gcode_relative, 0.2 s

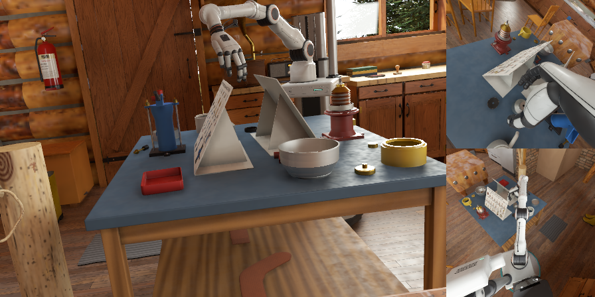R 744 -149 999, -20 -5 -98, 66 74 -17, 95, tips 21 9 177, 33 125 178, 9 125 178, -14 57 94, -30 55 85. Base. Camera 2383 524 1097, -88 -41 -23, -40 91 -11

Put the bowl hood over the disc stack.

G91 G1 X25.3 Y-7.2 Z-41.3 A0.7 B-3.7 C-2.9 S95.2
